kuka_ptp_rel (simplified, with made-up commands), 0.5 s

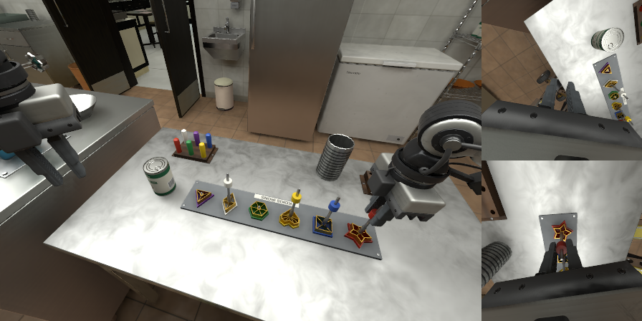R joints 81 68 -83 126 -94 91 -29, 351 -260 100, 0 0 -100, -100 6 0, 18. L joints 131 73 -109 127 111 -99 90, 315 285 233, 0 0 -100, 59 -81 0, 20. Torso joints 256. Base. Head 3 43. Camera 123 4 451, 73 4 -68, 5 -100 0

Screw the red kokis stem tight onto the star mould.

R: PTP_REL {A1 -1.14, A2 -0.08, A3 1.13, A4 -0.13, A5 -0.21, A6 0.29, A7 60.15}
R: GRIP(10.3)
L: PTP_REL {A1 -0.07, A2 0.04, A3 -0.06, A4 0.05, A5 -0.10, A6 0.08, A7 -0.01}
